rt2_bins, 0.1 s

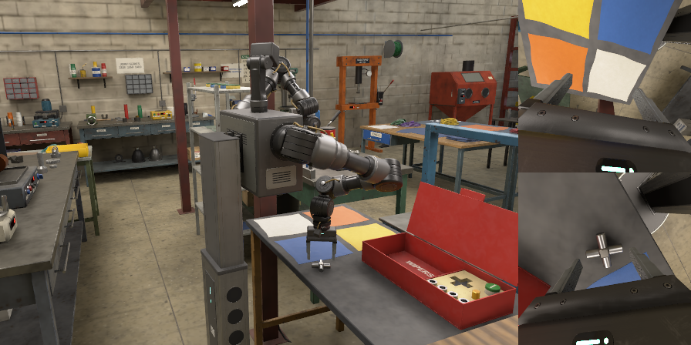R 249 -119 53, -1 0 -100, -86 52 1, 86. L 421 240 321, 0 0 -100, -100 6 0, 110. Base. Camera -575 -1353 773, 40 88 -25, 91 -42 -3

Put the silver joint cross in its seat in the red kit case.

0 128 128 125 128 128 128 56 128 128 128 128 128 128 0 128 128 128
